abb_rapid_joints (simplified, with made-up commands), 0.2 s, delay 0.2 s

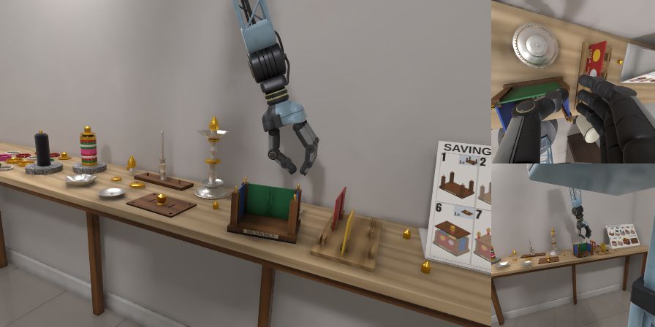R joints 16 61 -15 96 -28 15 111, 676 -409 177, 3 -38 -93, -29 -89 35, 15, tips 0 -20 176, 30 18 178, 0 18 178, -30 18 178. Torso joints 787. Base. Camera -143 -328 363, 97 7 -23, 9 -99 6
MoveAbsJ [15.7,61.5,-14.8,96.1,-27.9,14.9,111.1], v10, fine, tool0;
g_MoveTo 14.7;
Set_thumb [0.0,-20.1,175.8];
Set_index [30.3,18.0,177.7];
Set_middle [0.0,17.9,177.9];
Set_ring [-30.3,17.8,178.3];
Set_torso [787.3];
Set_base [0.0,0.0,0.0];

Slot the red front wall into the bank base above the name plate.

MoveAbsJ [29.3,67.1,-8.2,76.7,-9.0,32.2,85.4], v400, fine, tool0;
g_MoveTo 14.3;
Set_thumb [0.0,-19.3,175.0];
Set_index [30.3,18.2,177.6];
Set_middle [0.0,17.2,177.9];
Set_ring [-30.3,17.1,177.5];
